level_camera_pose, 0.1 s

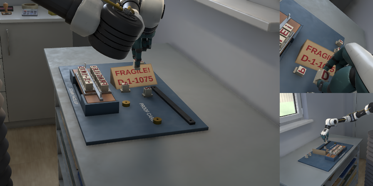R 9 413 1195, 1 100 0, -22 0 98, 10, tips 15 28 124, 15 61 125, 6 45 63, -10 43 56, -22 42 51. Base. Camera 548, 2 41 91, 100 -5 0
R502603549501600500478500598010t500500500i500500500m500500500r500500500l500500500 B500500500

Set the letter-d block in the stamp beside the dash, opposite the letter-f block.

R495603549500600501449499586000t502515496i502486495
